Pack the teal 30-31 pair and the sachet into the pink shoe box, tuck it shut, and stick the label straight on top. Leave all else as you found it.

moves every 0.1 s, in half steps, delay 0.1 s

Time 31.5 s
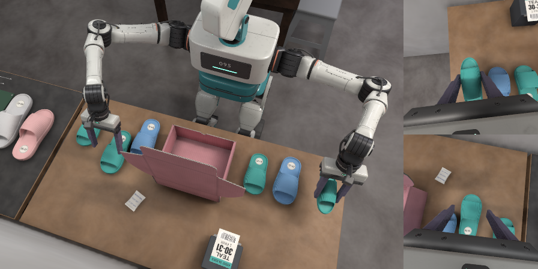C564 R401768361491594468404500529107e398712458 L603762311491594467403500525058e646722394

R493510494
hold
R500500500
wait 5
L498500499
hold
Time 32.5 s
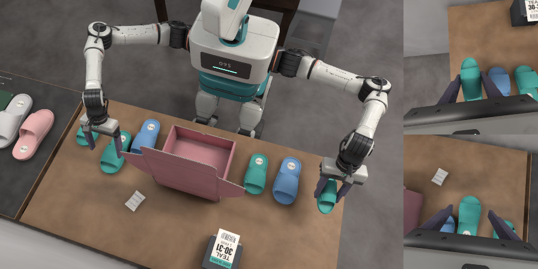C564 R400770359490594467404500530108e398713456 L603762311491594467403500525058e646722394

hold
hold
R499528498500502500500
R497558495
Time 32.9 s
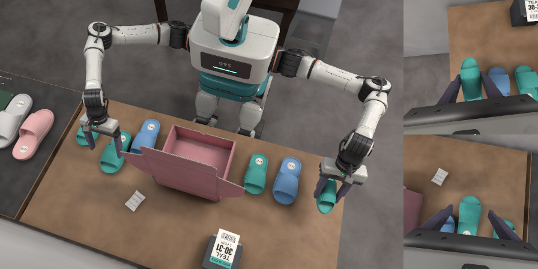C564 R399770359490594467405500530108e398713456 L603762311491594467403500525058e645722394

R497578497
R498576499 L500498500
R500566500
R500550500499500502460e499510498
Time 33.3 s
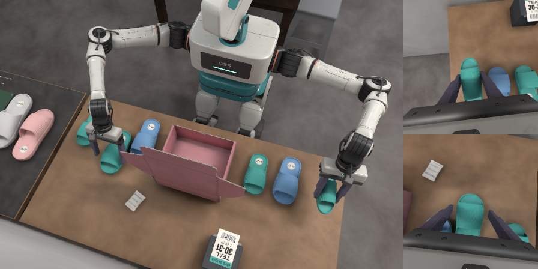C564 R399787359490594468405500531108e397718455 L603762311491594467403500525058e645722394

R499532502499500502460
R500514500500500500460
R500506500
R500502500500500500460
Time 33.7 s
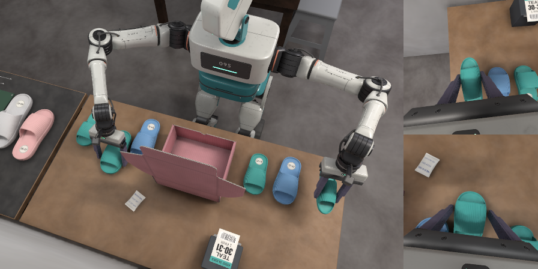C564 R399793359489594468405500531096e396720455 L603762311491594467403500525058e645722394

R500500500500500500490
R500500500500500500490
R500500500500500500490
R500500500500500500471
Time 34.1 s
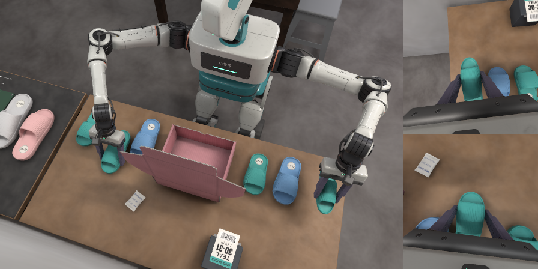C564 R399793359489594468405500530082e396720454 L603762311491594467403500525058e645722394

hold
hold
hold
hold
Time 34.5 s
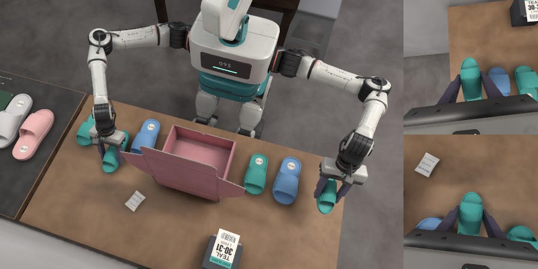C564 R399793359489594468405500530065e396720454 L603762311491594467403500525058e645722394

hold
hold
R500470500
R502440501
